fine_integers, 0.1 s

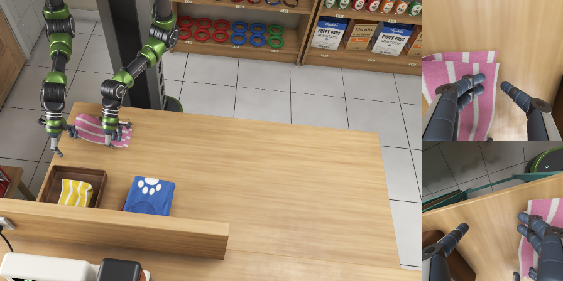R 545 -89 22, 8 13 -99, -99 13 -7, 85, tips 0 -51 146, 12 51 146, -12 50 147. L 496 94 21, 12 -1 -99, 99 -6 12, 26, tips 0 23 146, 12 -21 147, -12 -21 147. Base. Camera 1303 588 1356, -55 -6 -83, -17 99 4
54475,-8909,2169,-19768,22454,621,8463,0,-5128,14562,1151,5077,14632,-1152,5014,14663,49563,9428,2101,22149,20941,1262,2650,0,2251,14556,1151,-2097,14660,-1151,-2121,14663,0,0,0

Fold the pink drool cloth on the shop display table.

54418,-8889,1912,-19744,22421,569,8498,0,-5071,14558,1152,5057,14671,-1152,5053,14661,49642,9924,2040,22155,20937,1281,2766,0,2242,14560,1152,-2250,14685,-1152,-2203,14749,4,-15,-1
